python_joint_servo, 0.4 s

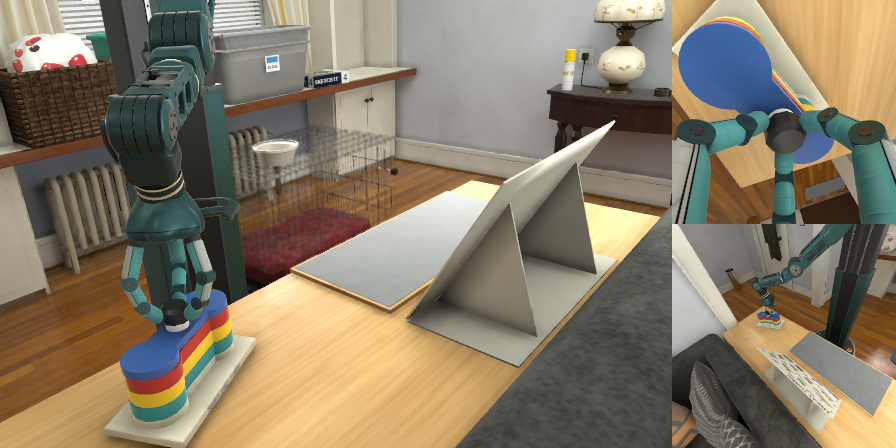R joints 46 46 36 -2 -107 -4, 442 -374 126, 20 -19 -96, 73 -63 27, 32, tips 0 -24 151, 21 12 152, -21 12 152. Torso joints 752. Base. Camera 1026 -680 490, -63 67 -38, 74 67 -5
arm.servo_j([0.796, 0.809, 0.633, -0.043, -1.864, -0.078])
arm.gripper.move(0.032)
arm.move_thumb(0.000, -0.024, 0.151)
arm.move_index(0.021, 0.012, 0.152)
arm.move_middle(-0.021, 0.012, 0.152)
torso.move(0.752)
base.move(0.000, 0.000, 0.000)

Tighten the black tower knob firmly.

arm.servo_j([0.807, 0.799, 0.660, 0.311, -1.741, 0.844])
arm.gripper.move(0.017)
arm.move_thumb(0.000, -0.013, 0.147)
arm.move_index(0.005, 0.003, 0.144)
arm.move_middle(-0.005, 0.002, 0.144)
